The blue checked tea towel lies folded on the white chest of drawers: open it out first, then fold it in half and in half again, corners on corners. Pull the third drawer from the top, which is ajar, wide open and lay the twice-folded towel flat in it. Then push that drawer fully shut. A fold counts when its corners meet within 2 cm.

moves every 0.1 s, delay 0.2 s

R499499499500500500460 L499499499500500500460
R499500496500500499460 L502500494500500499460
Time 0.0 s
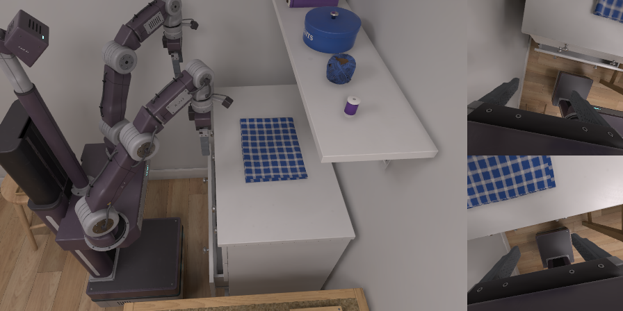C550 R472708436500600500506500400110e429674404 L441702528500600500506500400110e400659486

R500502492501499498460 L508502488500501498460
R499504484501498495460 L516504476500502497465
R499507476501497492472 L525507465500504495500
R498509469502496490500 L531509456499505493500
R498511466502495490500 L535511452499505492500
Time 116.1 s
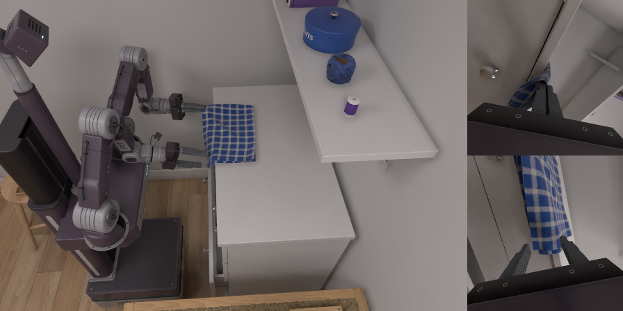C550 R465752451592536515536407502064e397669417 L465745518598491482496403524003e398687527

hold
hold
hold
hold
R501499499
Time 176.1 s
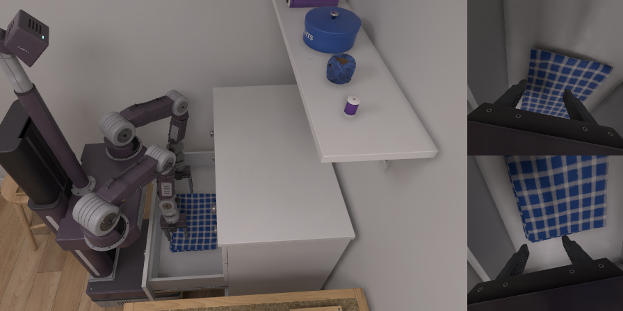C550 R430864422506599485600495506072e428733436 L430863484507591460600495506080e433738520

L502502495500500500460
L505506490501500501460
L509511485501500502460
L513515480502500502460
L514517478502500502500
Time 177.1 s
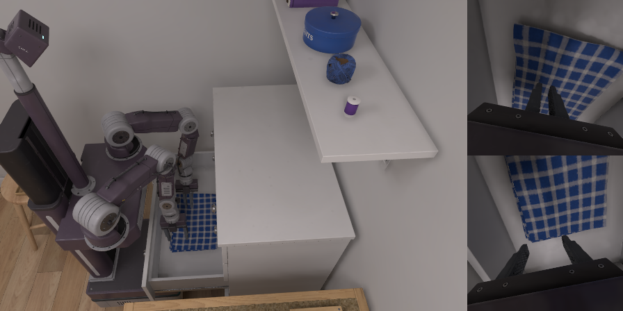C550 R430864422506599485600495506072e428733436 L438875470502593463600501506016e445749499

L502510498
L501507499
L500505500
L500504500
hold
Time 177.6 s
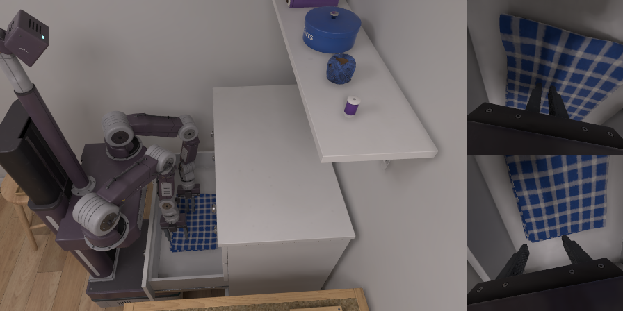C550 R430864422506599485600495506072e428733436 L439880468502593462600500506016e445753497

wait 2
L500499500
hold
L499499501
L499500503
L498500504
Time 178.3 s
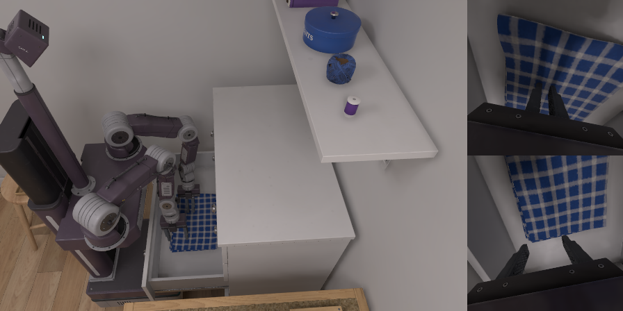C550 R430864422506599485600495506072e428733436 L439881469502593462600500506016e444755497

L497499505
L497499505
L498499504
L499500502
hold
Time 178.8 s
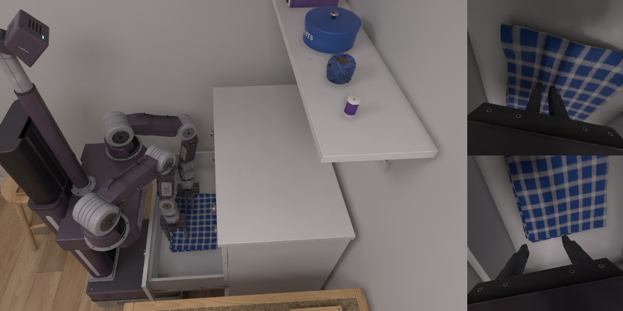C550 R430864422506599485600495506072e428733436 L438881471502593462600500506016e443755500

hold
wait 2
L499501500
L499501502
L498500504
L498499505
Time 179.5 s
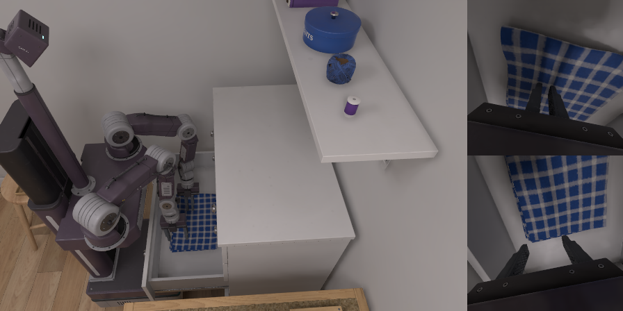C550 R430864422506599485600495506072e428733436 L438882472502593462600500506016e442755500

L498500505
L498500504
L498499503
hold
hold
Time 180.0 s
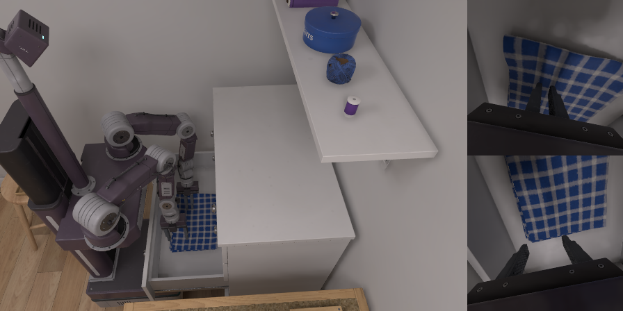C550 R430864422506599485600495506072e428733436 L437882474502593462600500506016e441755502

hold
L500500500
L499501500
L498501502
L498501503
L498500504
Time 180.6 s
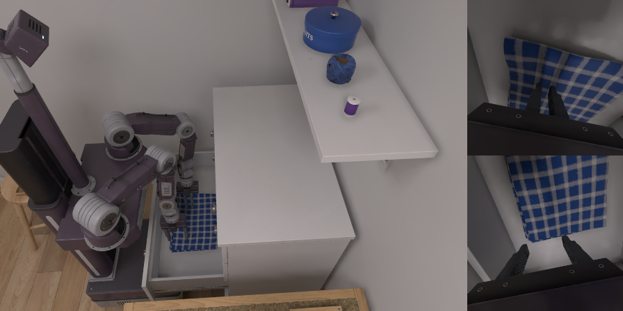C550 R430864422506599485600495506072e428733436 L437882475502593462600500506016e440756503

L498499505
L498500505
L498500504
hold
hold
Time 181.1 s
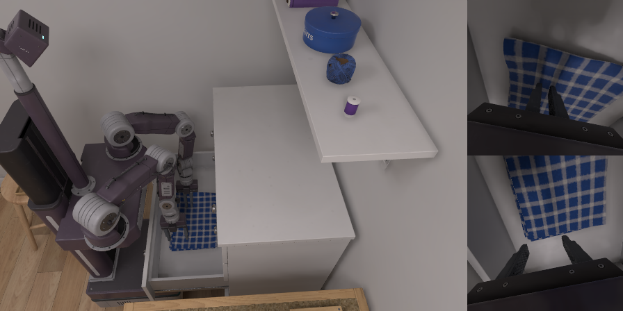C550 R430864422506599485600495506072e428733436 L436883477502593462600500506016e439756505

hold
R499504497500500500460
R499509494499500501460
R498515491498500502460
R497520489498500503468
R497523488498500503500
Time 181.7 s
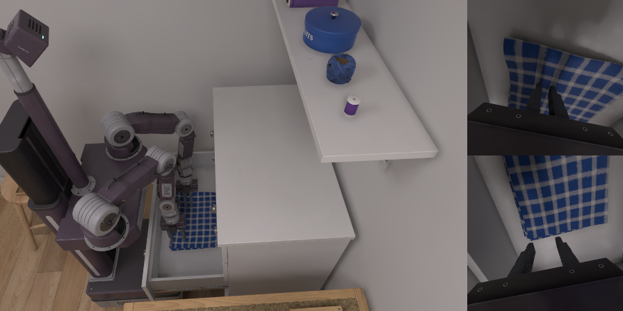C550 R430866421505599484600496506032e429735435 L436883477502593462600500506016e439756506

R498522488498500503500
R498520490498500502500
R499517493
R499512497499500501500
R500509499
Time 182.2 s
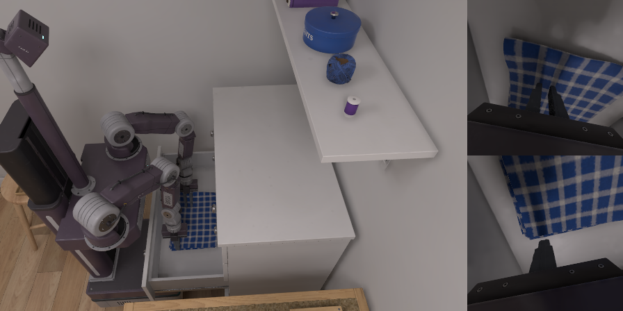C550 R428877415500598480600501506000e431747431 L436883477502593462600500506016e439756506

R500508500
R500508501
R500506501
R501505500
hold
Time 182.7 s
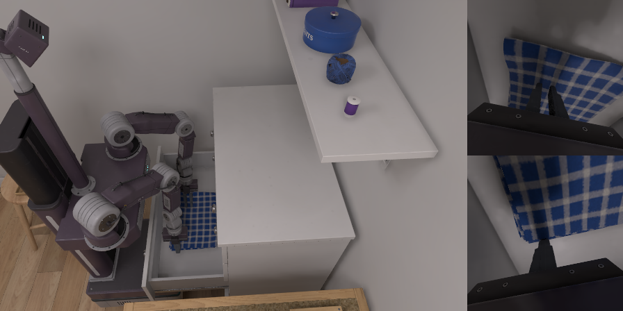C550 R428883414499598479600502506000e430752429 L436883477502593462600500506016e439756506

R500502500
hold
hold
R499501500
R498501500
